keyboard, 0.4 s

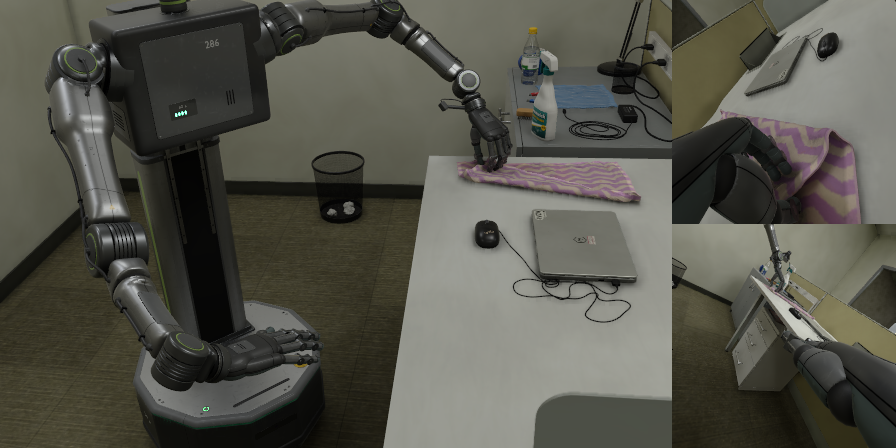R -184 888 984, 22 96 20, 70 -30 65, 32, tips 66 123 89, 31 166 121, 5 179 124, -20 166 123, -44 137 112. L 395 870 1877, 2 100 -4, -49 4 87, 31, tips 18 -36 147, 25 -84 149, 5 -85 149, -15 -80 145, -33 -82 130. Camera 1639, -3 49 87, 100 6 0

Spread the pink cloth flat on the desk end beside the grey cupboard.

R> x1 L> r4 i2 j1 z4 thumb 0 4 0 index 0 2 0 middle 0 3 2 ring 0 -2 0 little 0 -2 0
